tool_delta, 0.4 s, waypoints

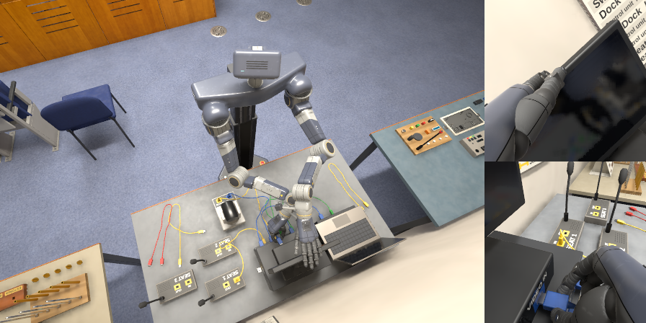R 182 1278 171, 20 83 -52, -92 -2 -38, 7, tips 14 31 124, 18 61 126, 7 45 62, -10 43 56, -22 42 51. L 246 1089 127, 4 94 -34, -13 34 93, 30, tips 56 -104 74, 27 -145 96, 5 -154 102, -18 -145 97, -40 -122 85. Base. Camera 1477, 0 90 43, 100 0 0

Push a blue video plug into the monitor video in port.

R510492505500500500493t508534484i504466482m500500501r500500500l501500500 L499504506497500500497t500500500i501507508m500501500r500500500l500501502 B500500500
